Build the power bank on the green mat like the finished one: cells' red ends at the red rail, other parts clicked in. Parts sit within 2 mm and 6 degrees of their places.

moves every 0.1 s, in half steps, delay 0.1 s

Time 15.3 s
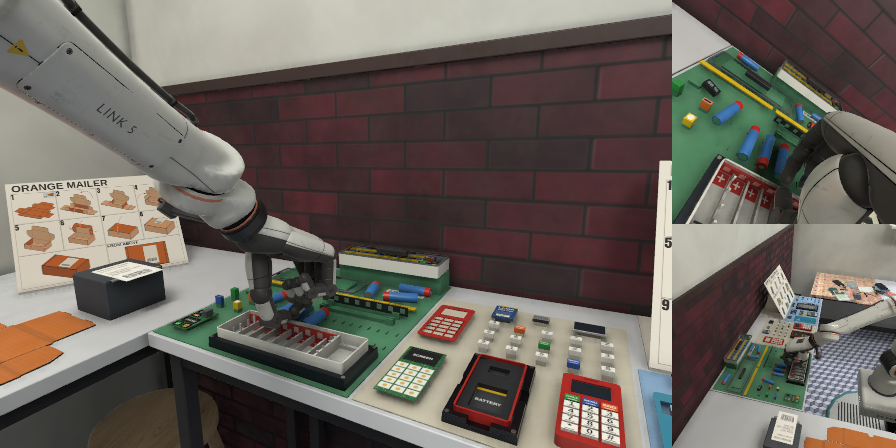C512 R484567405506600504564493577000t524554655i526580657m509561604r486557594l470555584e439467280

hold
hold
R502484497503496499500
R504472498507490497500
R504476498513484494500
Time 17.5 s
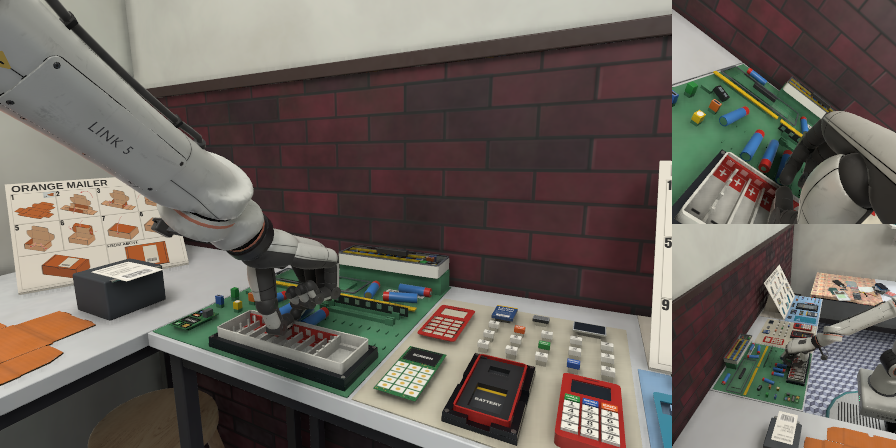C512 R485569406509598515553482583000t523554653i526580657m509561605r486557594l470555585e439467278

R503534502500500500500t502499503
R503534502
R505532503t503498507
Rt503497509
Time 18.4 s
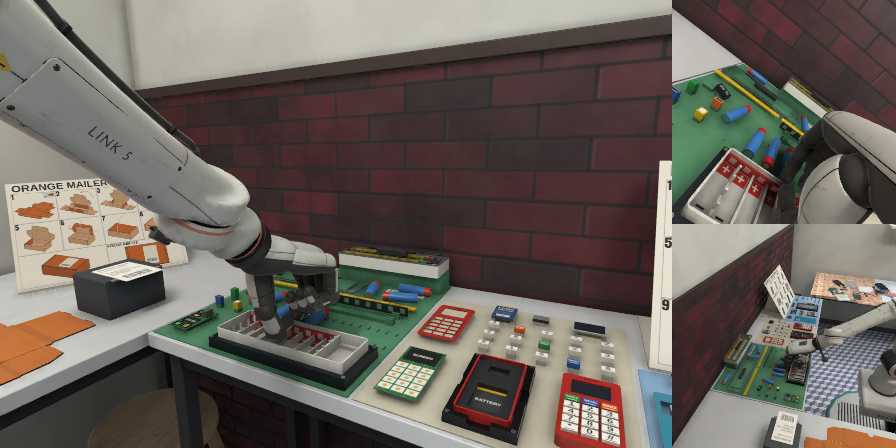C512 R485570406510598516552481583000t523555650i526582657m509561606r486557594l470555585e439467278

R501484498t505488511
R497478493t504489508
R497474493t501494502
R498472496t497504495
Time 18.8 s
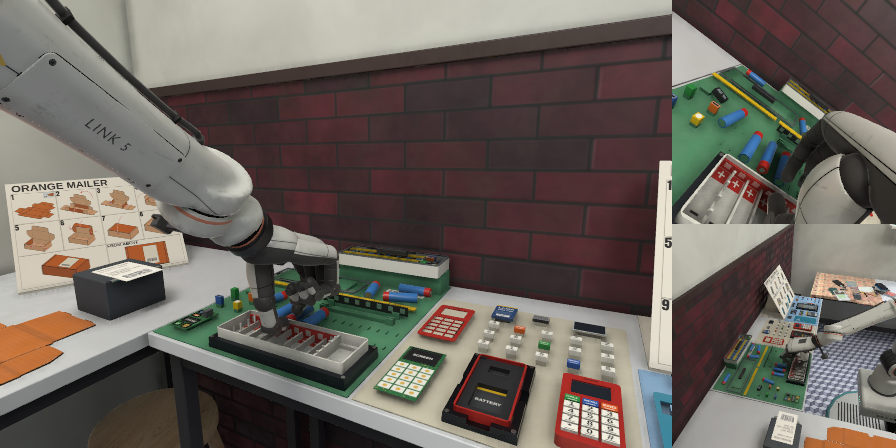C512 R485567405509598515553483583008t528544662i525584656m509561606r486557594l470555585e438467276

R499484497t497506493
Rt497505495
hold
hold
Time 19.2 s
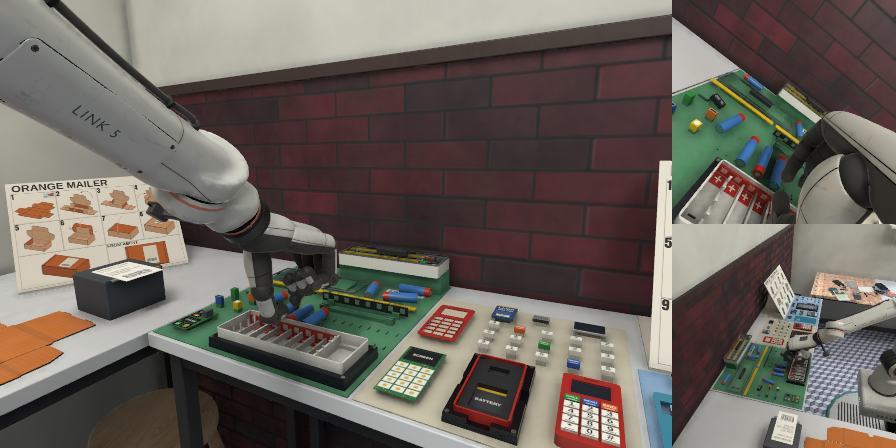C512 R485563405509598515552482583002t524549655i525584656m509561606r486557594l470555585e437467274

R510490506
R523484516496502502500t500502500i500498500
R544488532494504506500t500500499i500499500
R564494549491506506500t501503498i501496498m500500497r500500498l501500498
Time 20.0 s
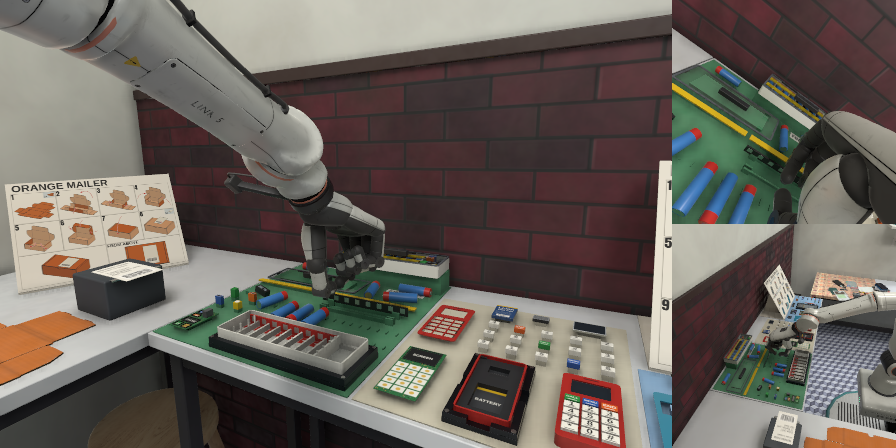C512 R507561423501600503558497581000t524552654i526581656m509561604r486557593l470555584e449470301

R550508538496506502500t501504498i501495498m500500497r500501497l500501498
R531514522t500500501i500500501m500500501r500500501l500500501
R514510508501502498500r500500501
hold
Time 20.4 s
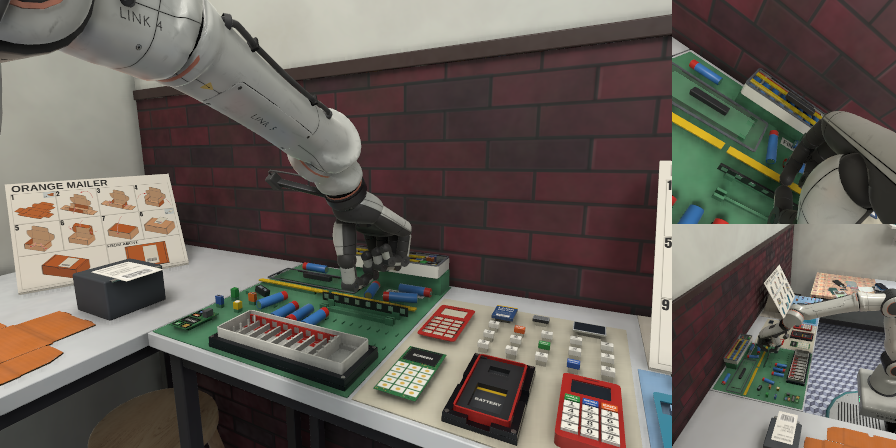C512 R515564429499600500560500580000t525553654i526581657m509562605r486557594l469555585e454474310

Rl501500500
R499498497
R499500497
R499510497
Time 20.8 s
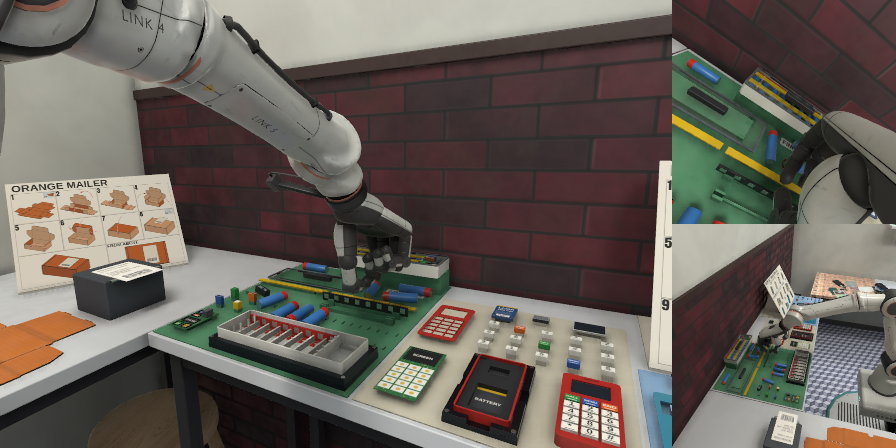C512 R515564429500600501561500580000t525553655i526581657m509562606r486557594l470555585e454474310

R498518499
R498524499
R499522497
R499514497
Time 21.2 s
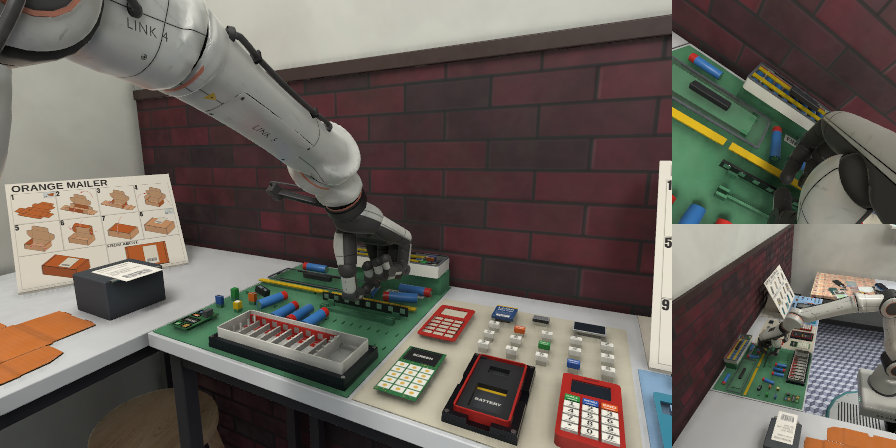C512 R515569429500600501561500580000t525553655i526581657m509562606r486557594l470555585e455474311

hold
hold
Rt500503500i500497500
R499498497t500505500i501494500
Rt500505500
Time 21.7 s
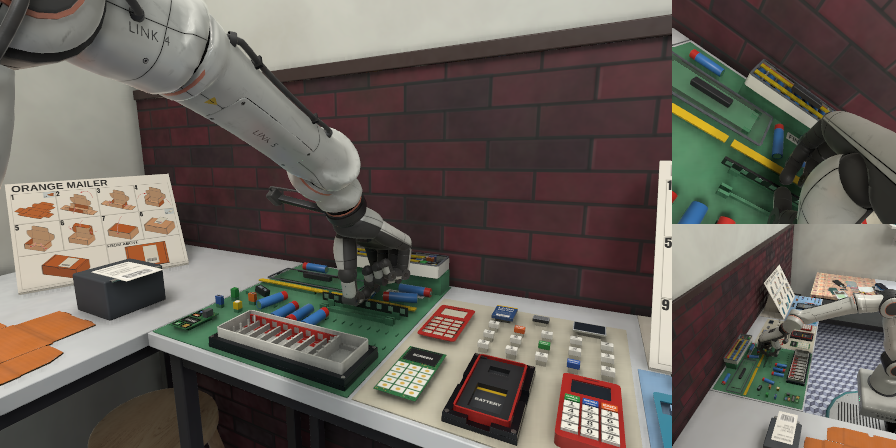C512 R515569429500600501561499580000t525554655i526580657m509562606r486557594l470555585e455474311

Rt500504500i500495500
Rt500502499i500497499m500500499
Rt500504497i500495497m500500496r500500497l500501497
Rt501506496i501493495m500499495r500500496l501500496
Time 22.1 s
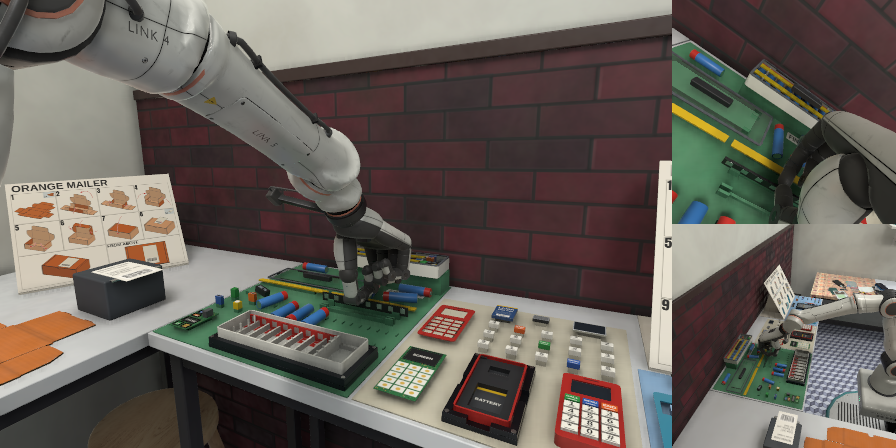C512 R515569429500600501561499580000t524557655i526576658m509562604r486557593l470556584e455474311

Ri501494496m500500495r500500496l501501496
Rm500500495r500500496l501501496
R499496497m500500496r500500496
R499484497m500500496r500501496l500501497
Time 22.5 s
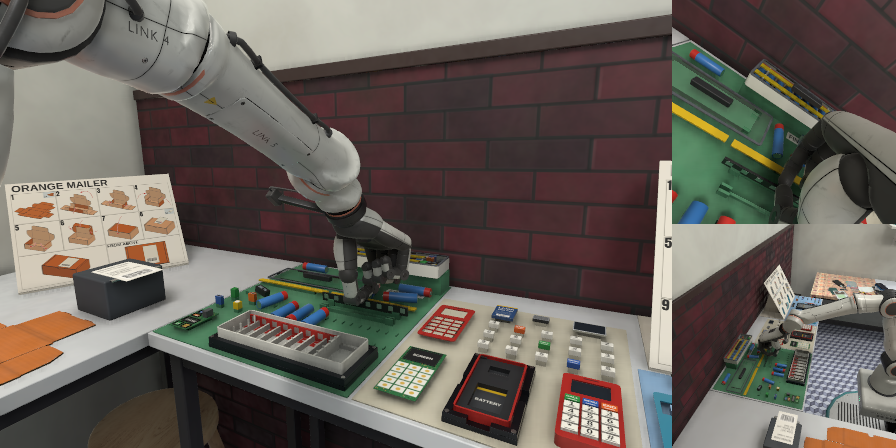C512 R515569428500600501561499580000t524557655i526575657m510562597r486557587l470557578e455474311

R497468493m500500496r500501496l500501497
R484454481m500500496r500501496l500501497
R465452465m500500496r500501496l500501497
R445468445
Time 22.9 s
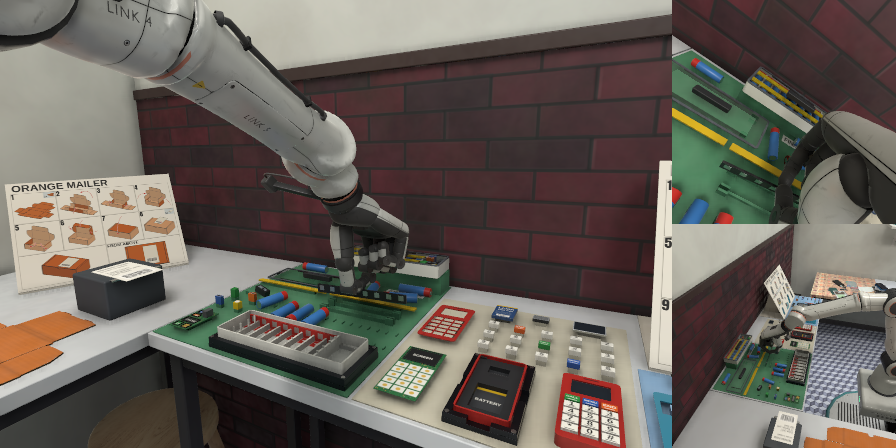C512 R511561425500600501561499579000t524557655i526576657m510562592r486558582l469558574e451472305

R431488432500502500500m500501497r499502498l500501498
R428498425
R427498424m500502499r499502498
R425498423
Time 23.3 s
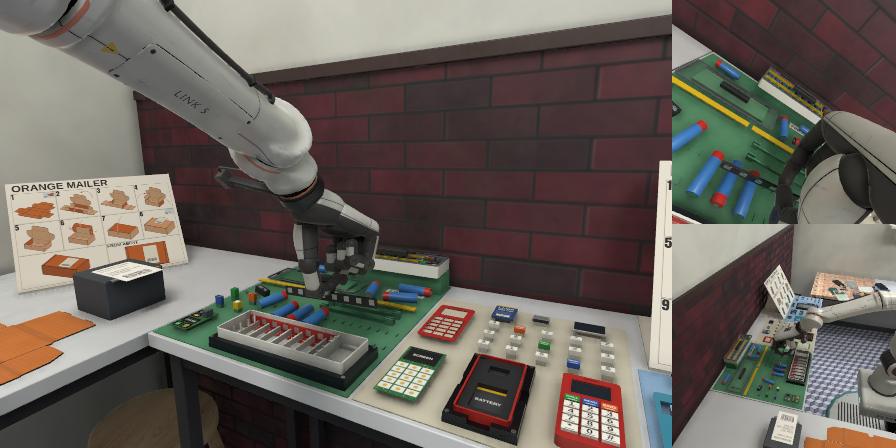C512 R496560409501600502562498579000t524557655i526576657m510563589r486560580l469559573e442467287

R427500424496502502500
R429500428
R433502433
R451508449
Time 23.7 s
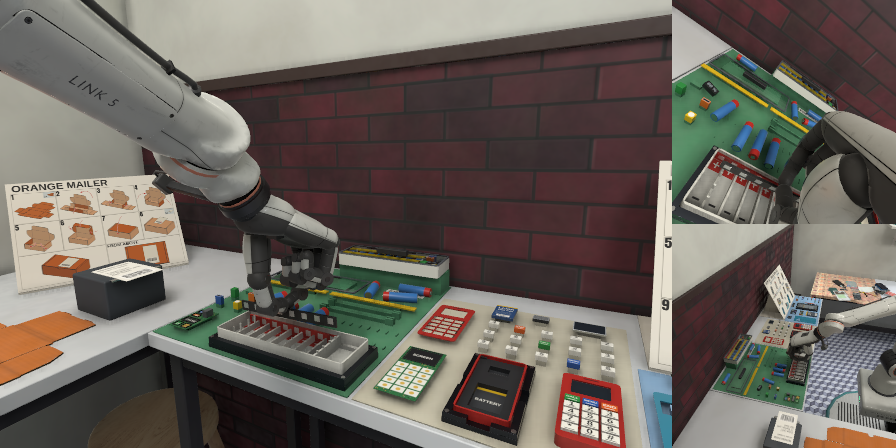C512 R480560394501600502562498578000t524557655i526576657m510564589r485561579l469559572e436468268

R470512468
R485510486
hold
hold
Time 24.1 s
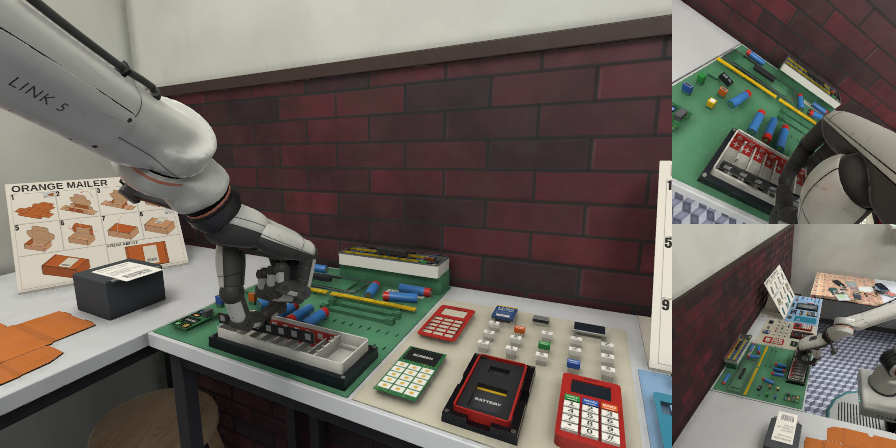C512 R476562390500600501562499578000t524557655i526576657m510564589r485561579l469559572e435469264

hold
R501502498499504502500
R500508500499508502500
R500516500
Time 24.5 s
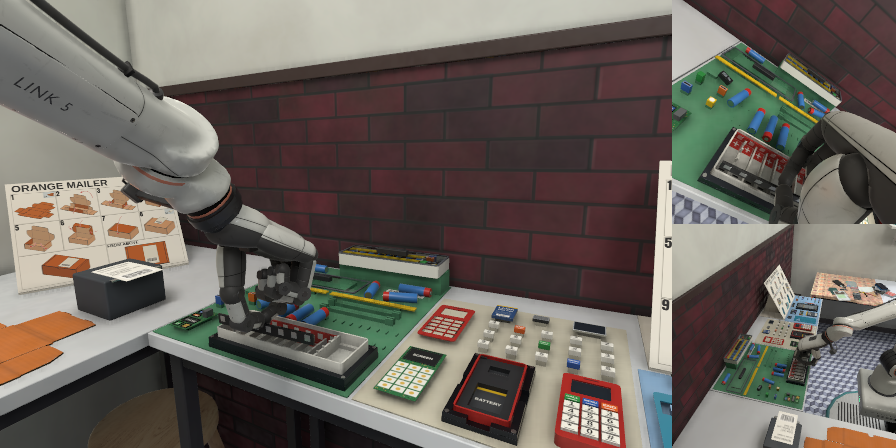C512 R476562390499600500564500577000t524557655i526576657m510564589r485561579l469559572e436468265

R498518499
R495514497
R493506496
R496504495501500498500
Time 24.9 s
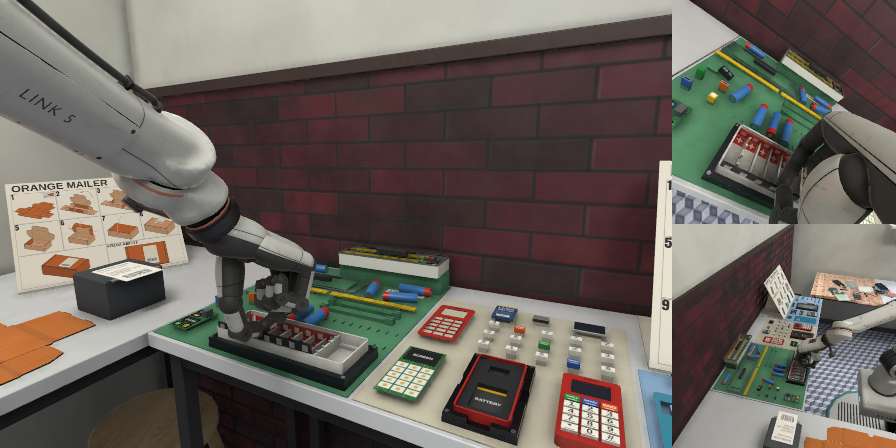C512 R475566390499600500565500576000t524557655i526576657m510564589r485561579l469559572e436468266

R498506499499500497500
R500508500498500496500
R500506500498500496500t501505498i501495498
R500504500t500502499i500498499
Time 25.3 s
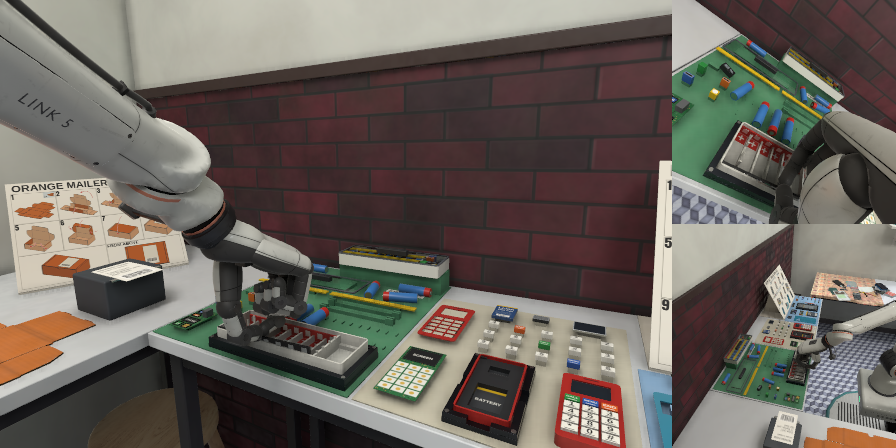C512 R475567390502600499565499576000t524557655i526576657m510564589r485561579l469559572e437468267

Rt500499500i500501500
Rt500498500
Rt500497500i500503500m500500501r500500501l500500501
Rt500497500i499504500m500499504r500499502l500499502
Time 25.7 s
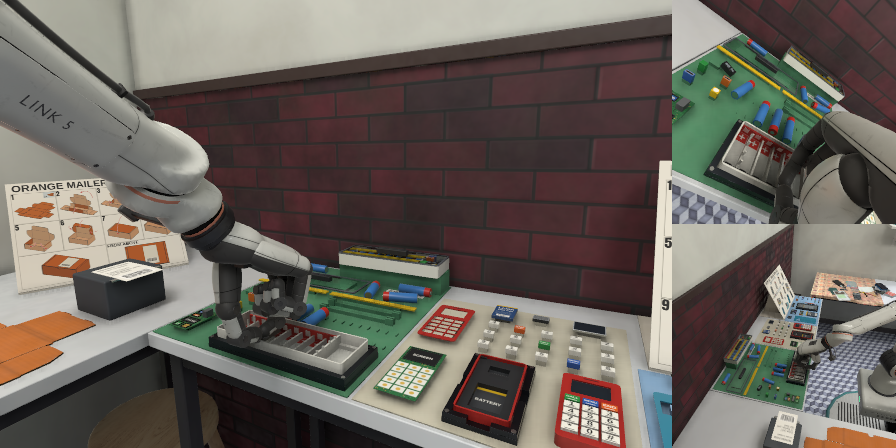C512 R475567390502600499565499576000t524555655i526577657m510564589r485561580l469559572e437468267

Rr500499502
Ri500501500m500500503r500499502l501498503
Rm499499507r500497504l501498505
Rm499499507r500498509l501500505
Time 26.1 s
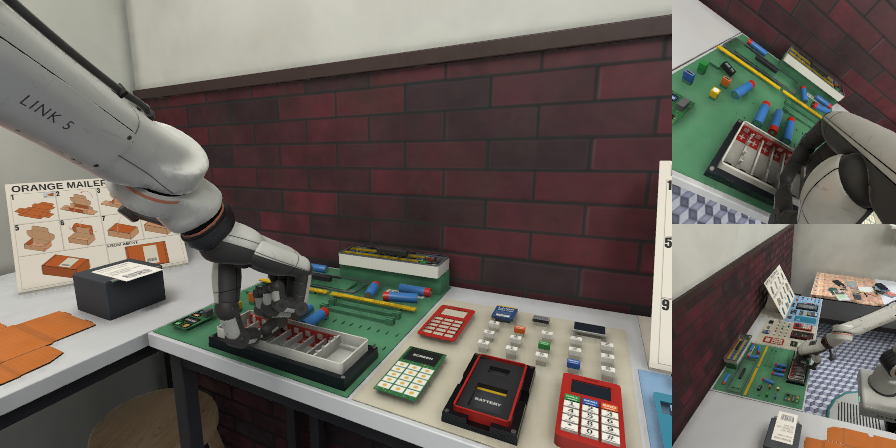C512 R475567390502600499565499576000t524554655i526580657m509563595r486558584l469557577e437468267

Rm499502505l501500504
Rm500500503r500500506l500500503
Rm500500503l500500502
R500496500m500500503r500500503l500500502
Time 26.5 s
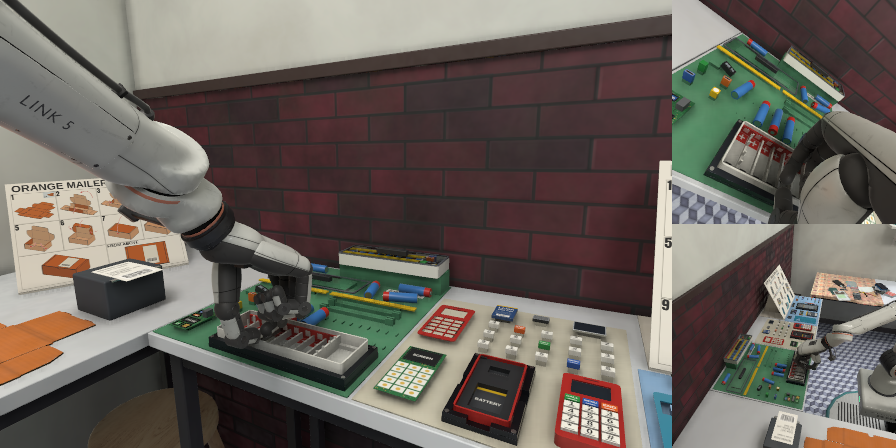C512 R475567390502600499565499576000t524553655i526580657m509562601r486557592l469557581e437468267

R498486499497498501500m500500503
R501476498494496506500l501499501
R505478496487490513500m500499502l501499501
R505488496480484521500l501499501
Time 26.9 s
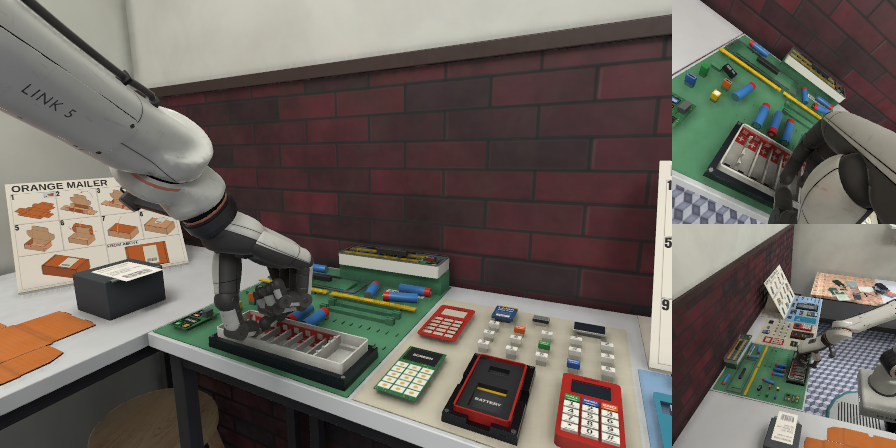C512 R475564389498600494562506578000t524553655i526580657m509562604r486557594l469556583e436468268

R503494499480484521500m500500501l501499501
R501498498483488516500
R501500498490494508500
hold
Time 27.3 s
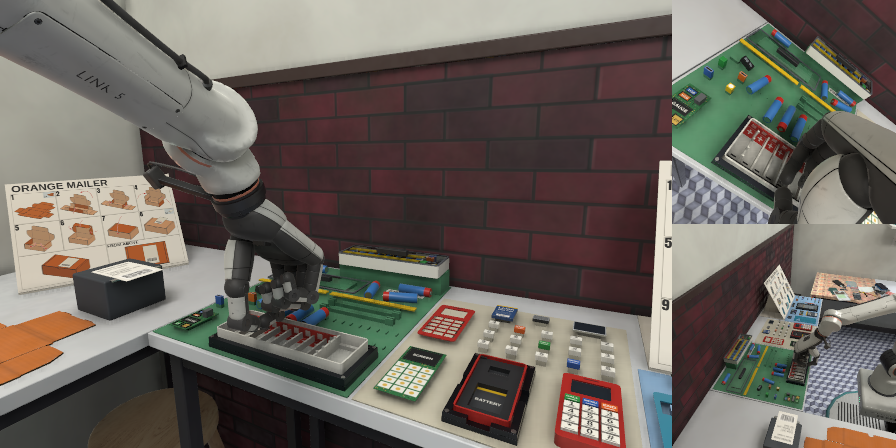C512 R474563388487597482553522582000t524553655i526580657m509562605r486557594l470555584e438467275

R501498498
hold
hold
R501500498
R500502496
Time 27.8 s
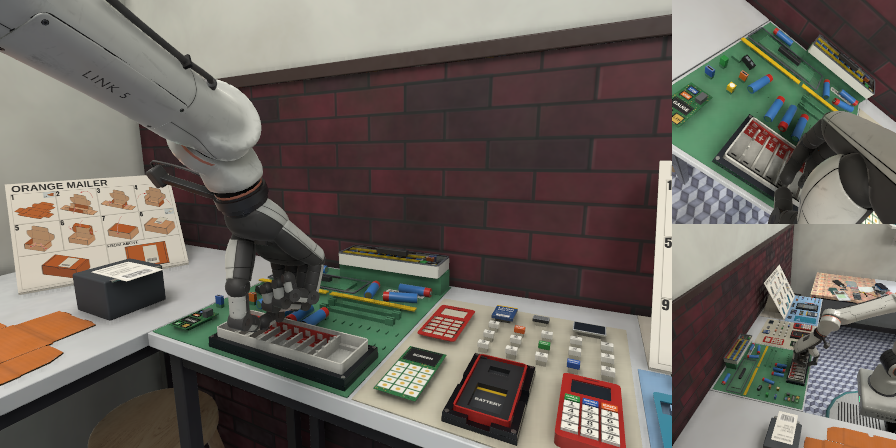C512 R474563388487597482553522582000t524553655i526580657m509562605r486557594l470555584e438467275

R500512496
R501522498
R499520497500498500500
R498510496
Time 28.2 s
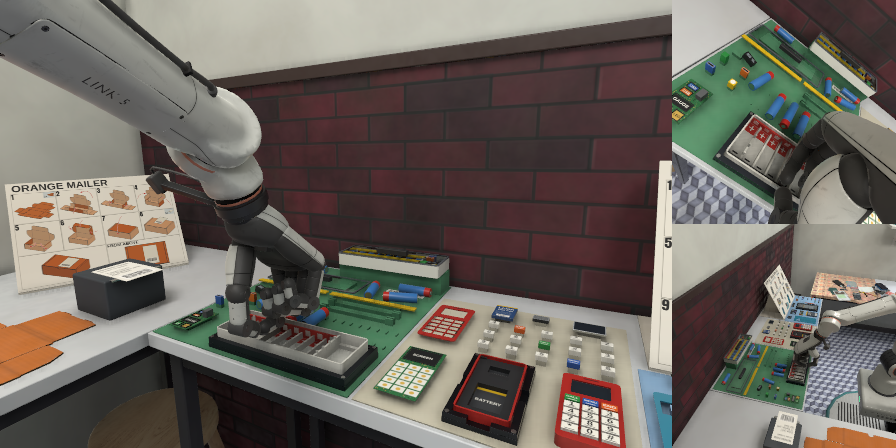C512 R474566388487597482553522582000t524553655i526580657m509562605r486557594l470555584e438467276

R498504496
R498504496
R499510494i500499499
R499518494
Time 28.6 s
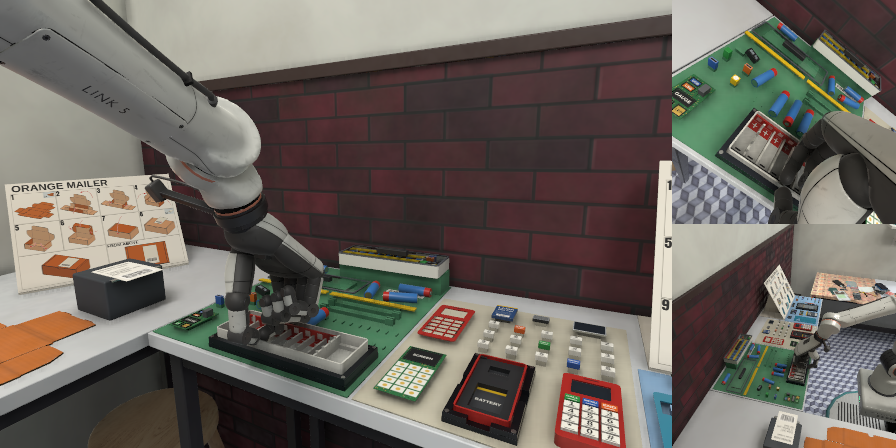C512 R474568387488598482552522582000t524553655i526581657m509562605r486557594l470555584e438467276

R497528493
R496534491
R495536490i499501503
R491538488i498503506
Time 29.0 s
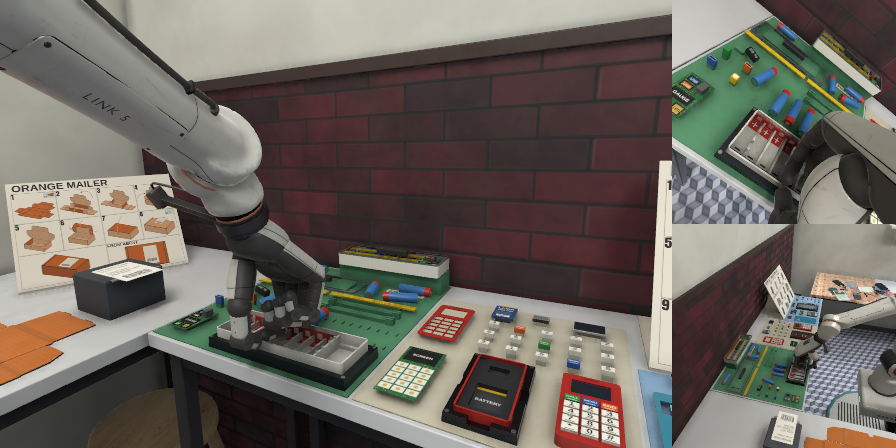C512 R475570388488598483552520583000t524553655i527577651m509562605r486557594l470555584e438467276

Ri498504508
Rt501503499i498506507r500500499
Rt501506497i499503505m500500496r500500496l500501497
Rt501509496i499500504l501500496
